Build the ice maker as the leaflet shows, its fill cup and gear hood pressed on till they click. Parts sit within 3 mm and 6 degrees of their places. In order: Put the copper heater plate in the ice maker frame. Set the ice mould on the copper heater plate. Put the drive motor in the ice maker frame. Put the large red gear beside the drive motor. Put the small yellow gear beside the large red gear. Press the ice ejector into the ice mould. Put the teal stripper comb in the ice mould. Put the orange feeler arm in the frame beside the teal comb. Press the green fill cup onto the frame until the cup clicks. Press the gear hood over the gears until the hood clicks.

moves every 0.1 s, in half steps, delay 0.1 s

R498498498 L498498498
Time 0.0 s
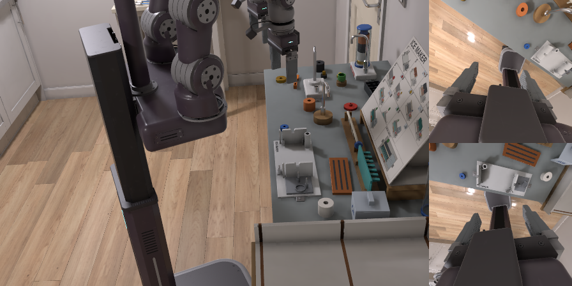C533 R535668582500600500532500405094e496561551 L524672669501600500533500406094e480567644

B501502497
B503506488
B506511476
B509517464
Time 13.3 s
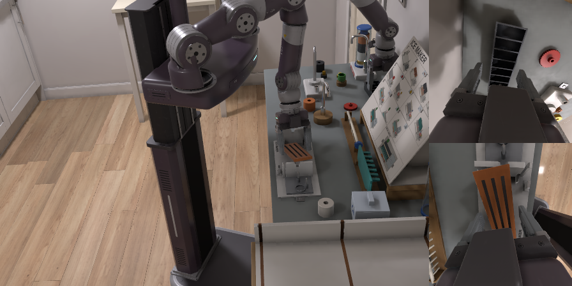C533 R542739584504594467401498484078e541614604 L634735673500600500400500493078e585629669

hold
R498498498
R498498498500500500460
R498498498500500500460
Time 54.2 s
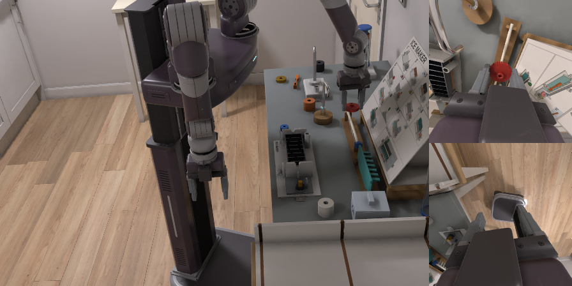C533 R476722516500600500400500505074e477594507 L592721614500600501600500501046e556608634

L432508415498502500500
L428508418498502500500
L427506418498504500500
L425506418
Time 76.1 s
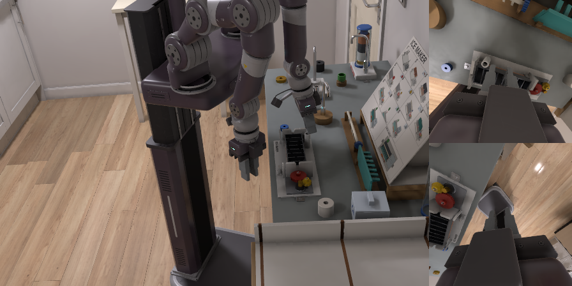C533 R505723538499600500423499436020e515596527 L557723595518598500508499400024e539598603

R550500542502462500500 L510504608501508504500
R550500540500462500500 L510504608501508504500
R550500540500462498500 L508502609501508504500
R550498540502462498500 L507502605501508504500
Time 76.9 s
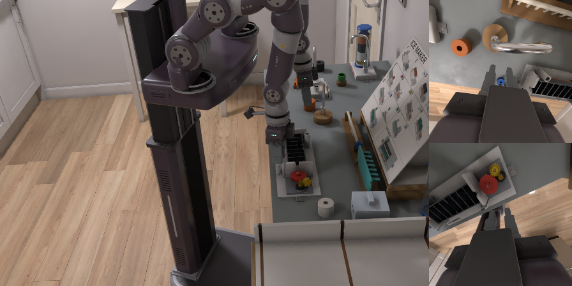C533 R528723556500600500471500404020e532596553 L561724641511599499497499400024e545599643

R547500539498462500500 L495502608503508503500e522500579
R550500540500462500500e510500528 L495502608503508503500e536498580
R550500540502462500500e509504541 L494502604503508503500
R549500538500462500500e509506541 L493502606503508505500
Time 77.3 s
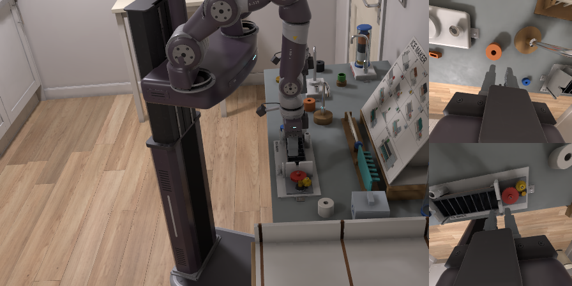C533 R539724564500600500500500400020e536596563 L560725665508600499491500400024e547599662

R547500537500464498500 L493500608503508505500
R545500537500464498500 L493500608505508505500
R546500539500462500500 L494502610505506505500
R546500539502462500500 L495506608503508503500
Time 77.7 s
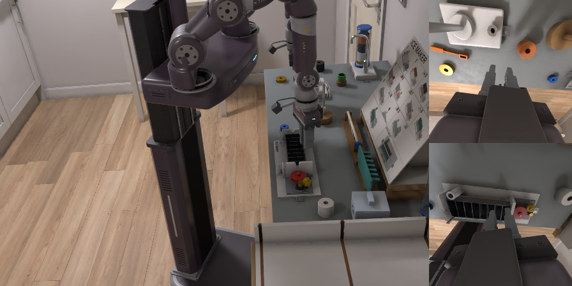C533 R551724573499600499531500405020e538597574 L557726690503600500485500401024e549600686

R549500538502462498500 L497514607503510503500
R551500538502462498500 L497524599503508503500
R547500539500464500500 L498534574502506502500
R547500537500464500500 L501538549502506502500
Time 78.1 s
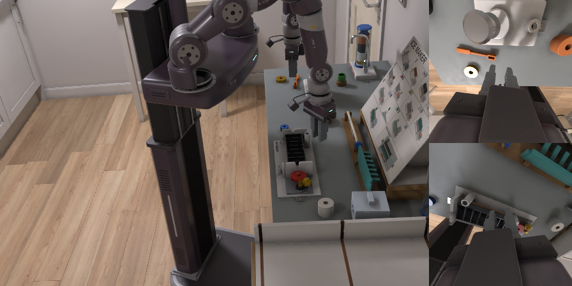C533 R561724581500600500554500416020e540599579 L556731708500600499480499402024e549603701

R547500537502462500500 L502532526502506500500
R549500536502462498500 L502520510
R549500536502462498500 L500510502
R549498538500462500500
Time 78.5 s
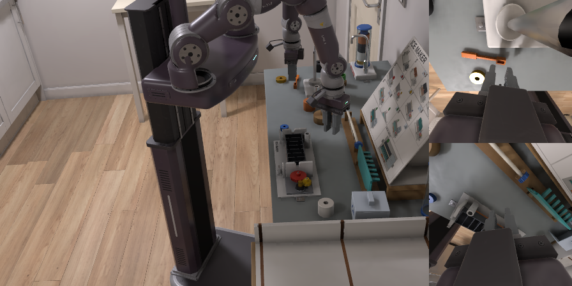C533 R572725589500600500576500435020e541603584 L556738713500600500477500403024e550611707

R547498539500462500500
R547500539502464498500
R547502537502464498500
R545502535500462498500
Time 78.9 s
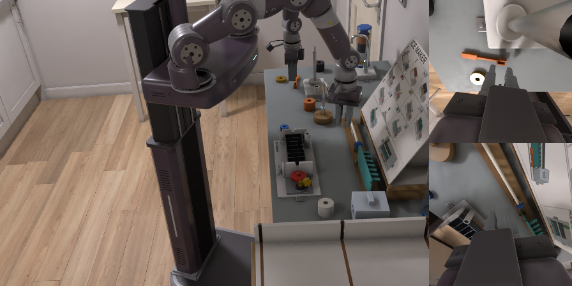C533 R584725598500600500591500459020e543609589 L556738713500600500476500403024e549611707

R542506532500462498500
R538508531502466500500
R528512523502470500500
R518516515502476498500
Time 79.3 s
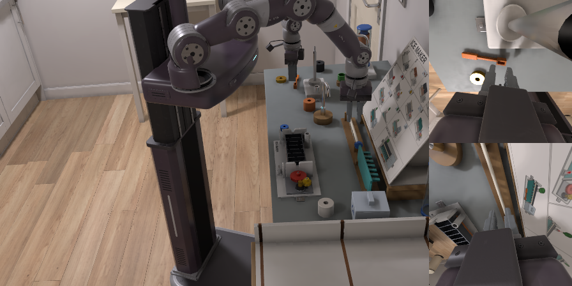C533 R593727605499600500599501485020e545618593 L556738713500600500476500403024e549611706

R507518505500486498500
R502514500500494498500
R498508500
hold
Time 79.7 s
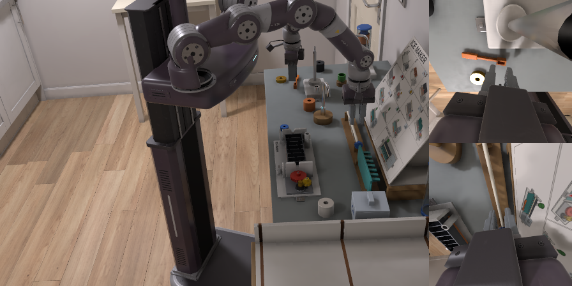C533 R595731606500600500600500495020e546624594 L556738713500600500476500403024e549611706

R498498498
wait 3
L497498497
R495496497
L497498497
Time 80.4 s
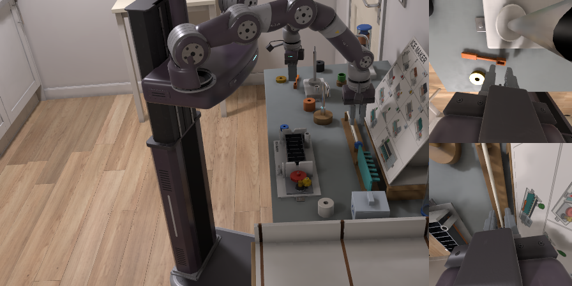C533 R595731606500600500600500495020e546624594 L556738713500600500476500403024e549611706

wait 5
R498498498
hold
hold
R496508499
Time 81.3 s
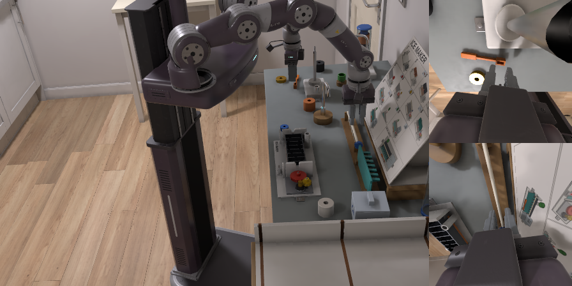C533 R595731606500600500600500494020e546624594 L556738713500600500476500403024e549611706

R494518499
R492520500
R492518500
R494516499
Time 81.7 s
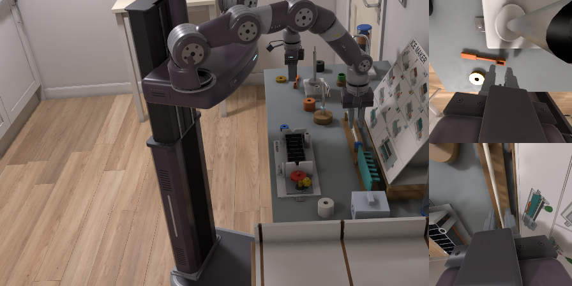C533 R594735606500600500600500494020e546626594 L556738713500600500476500403024e549611706

R496516499
R498522498
R498526498
R500518500
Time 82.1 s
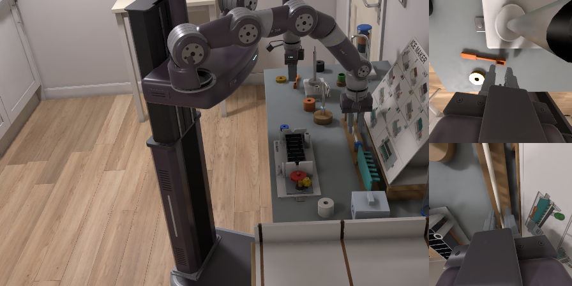C533 R594740606500600500600500494020e547631594 L556738713500600500476500403024e549611706

R498510500
R498504498
hold
hold
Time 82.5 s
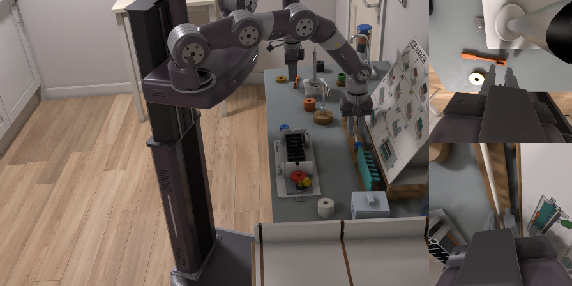C533 R594742606500600500600500494020e547633594 L556738713500600500476500403024e549611706

hold
R498498500500500500480
hold
hold
R496496499
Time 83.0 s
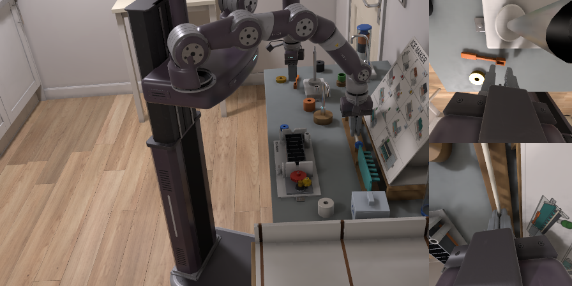C533 R594742606500600500600500494006e547633594 L556738713500600500476500403024e549611706

hold
R498498498
hold
hold
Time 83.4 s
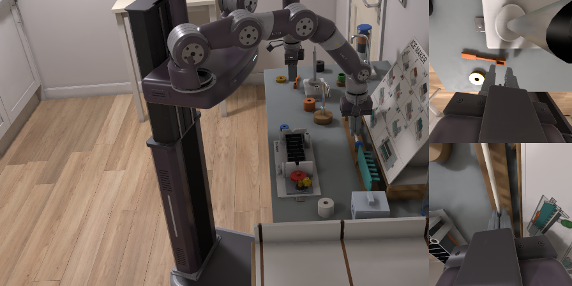C533 R594742606500600500600500494006e547633594 L556738713500600500476500403024e549611706

hold
R496486499
R496470499
R498452498
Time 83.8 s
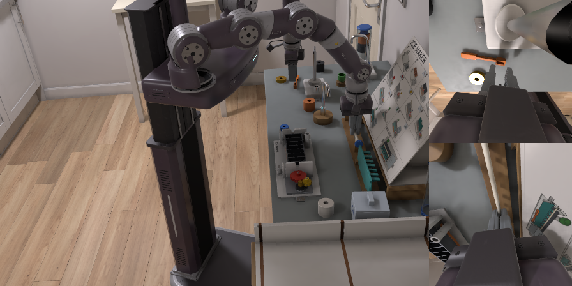C533 R594740606500600500600500494006e547632594 L556738713500600500476500403024e549611706

R497436497 L496498499
R493420489
R489412476
R484426454
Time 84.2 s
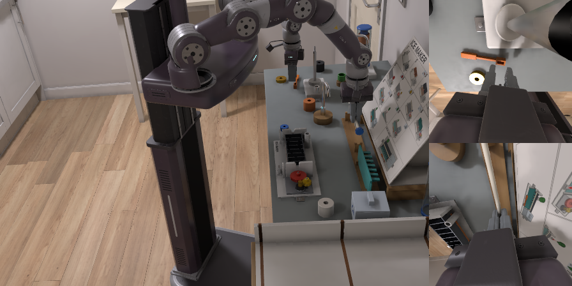C533 R593726605501600500600499495006e546620593 L556738713500600500476500403024e549611706

R477450433
R464478420
R449498417
R427508430
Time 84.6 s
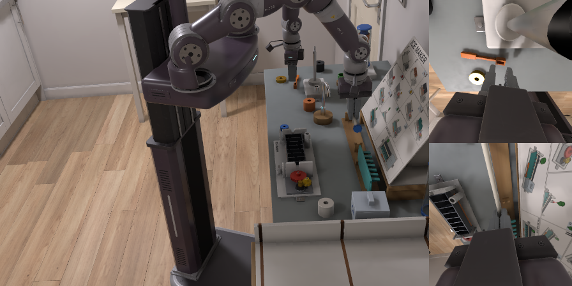C533 R587717590500600500600500495006e543606586 L556738713500600500476500403024e549611706

R409510449
R399510469500500502500
R392512483502500502500
R391512489
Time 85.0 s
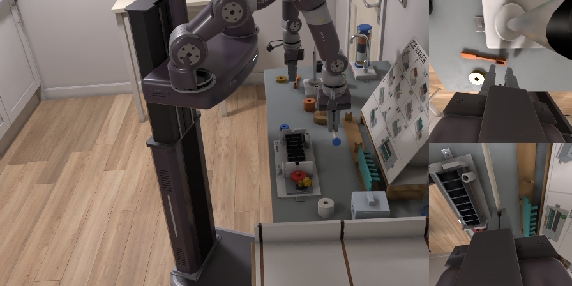C533 R568719581500600501600500494006e539598579 L556738713500600500476500403024e549611706

R394512493502500502500
R403516495
R419522495498500500500
R446534496
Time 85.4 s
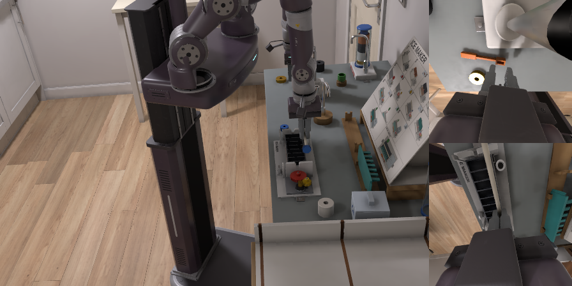C533 R546723580500600502600500494006e535595578 L556738713500600500476500403024e549611706

R471544496498500500500
R487536497498500500500
R496524499
R498512500
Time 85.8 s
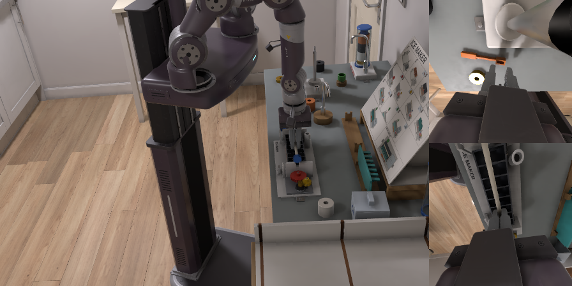C533 R541731579500600500600500494006e532603579 L556738713500600500476500403024e549611706

hold
hold
hold
hold
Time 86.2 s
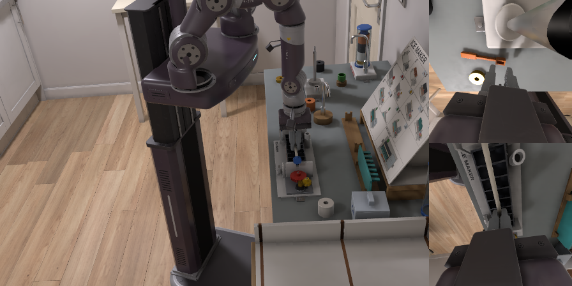C533 R541732579500600500600500494006e532604579 L556738713500600500476500403024e549611706

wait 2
R498500498500500502500
R498502498501500504500
R497504497501498506500
R497504497502498508500
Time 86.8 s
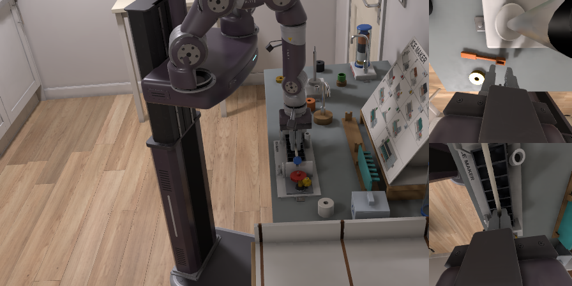C533 R541732579498600500600502494006e533605579 L556738713500600500476500403024e549611706

R498508498
R498512498
R498512498
R498512498
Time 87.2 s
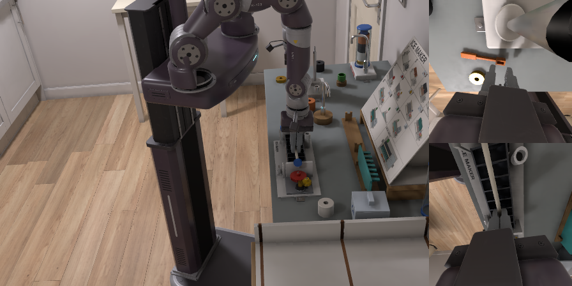C533 R541734579495600501600505495006e537607578 L556738713500600500476500403024e549611706

R500512500
R502510500
R502508500
R504504499
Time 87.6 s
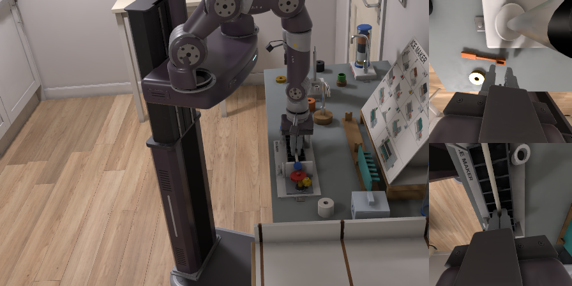C533 R541737579494600501600506495006e537610578 L556738713500600500476500403024e549611706

R502504500
hold
hold
R502504500500500500514
